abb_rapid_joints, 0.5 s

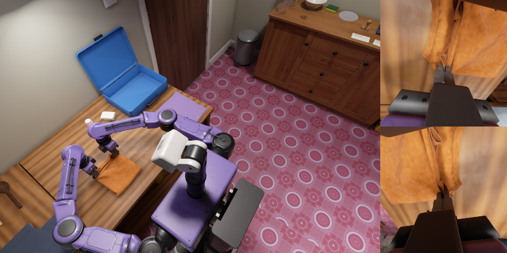R joints 91 2 91 51 -45 -118 -2, 577 6 45, -12 0 -99, 99 2 -12, 5. L joints 100 27 76 72 -39 -108 -12, 577 150 44, -12 0 -99, -99 -2 12, 4. Torso joints 607. Base. Camera -84 196 1085, 33 -45 -83, -83 -56 -3
T_ROB_R: MoveAbsJ [90.5,2.0,90.9,51.0,-45.2,-117.7,-2.1], vmax, fine, tool0;
T_ROB_R: g_MoveTo 5.2;
T_ROB_L: MoveAbsJ [99.8,27.4,75.9,71.7,-39.2,-108.2,-12.0], vmax, fine, tool0;
T_ROB_L: g_MoveTo 4.3;
Set_torso [607.3];
Set_base [0.0,0.0,0.0];

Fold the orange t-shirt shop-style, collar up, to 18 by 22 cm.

T_ROB_R: MoveAbsJ [90.5,1.4,90.7,49.7,-47.2,-116.3,-3.7], vmax, fine, tool0;
T_ROB_R: g_MoveTo 6.9;
T_ROB_L: MoveAbsJ [99.6,26.8,76.0,70.6,-41.4,-106.5,-13.2], vmax, fine, tool0;
T_ROB_L: g_MoveTo 6.5;
Set_base [-0.1,0.0,0.0];
